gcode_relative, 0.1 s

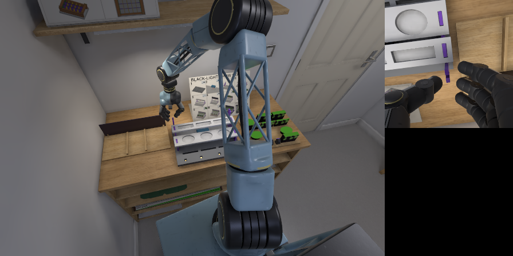R 724 7 1039, -2 3 -100, 35 94 2, 23, tips 0 -23 174, 30 23 178, 0 23 178, -30 23 178. Base. Camera 11 174 1780, 59 -25 -77, -38 -92 0

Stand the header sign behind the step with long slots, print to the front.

G91 G1 X6.9 Y14.6 Z-0.5 A0.4 B0.2 C6.6 S18.1
M100 (thumb) 0.0 -1.6 0.8
